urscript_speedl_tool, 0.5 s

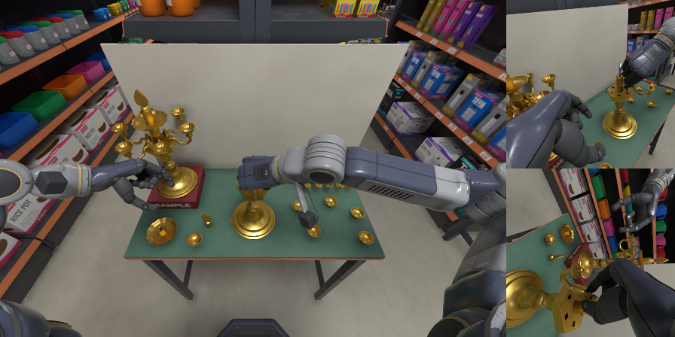R 1 423 337, -4 84 55, -100 0 -7, 0, tips 15 37 124, 17 58 126, 7 45 63, -10 43 56, -22 42 51. L -211 381 274, 52 85 -6, -40 18 -90, 32, tips 15 -14 124, 15 -79 125, 6 -43 74, -10 -40 66, -21 -39 59. Base. Head 0 47. Camera 673, 0 73 68, 100 0 0

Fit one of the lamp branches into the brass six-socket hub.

speedl(in_tool([0.008, -0.001, 0.018, 0.01, 0.00, 0.01]), a=5) # right
rq_move(254) # right
set_thumb([0.000, 0.000, 0.000]) # right
set_index([0.000, 0.000, 0.000]) # right
set_middle([0.000, 0.000, 0.000]) # right
set_ring([0.000, 0.000, 0.000]) # right
set_little([0.000, 0.000, 0.000]) # right
speedl(in_tool([0.000, 0.000, 0.000, 0.00, 0.00, 0.00]), a=5) # left
rq_move(170) # left
set_thumb([0.000, 0.000, 0.000]) # left
set_index([0.000, 0.000, 0.000]) # left
set_middle([0.000, 0.000, 0.000]) # left
set_ring([0.000, 0.000, 0.000]) # left
set_little([0.000, 0.000, 0.000]) # left
set_base([0.000, 0.000, 0.000])
set_head([0.00, 0.00])
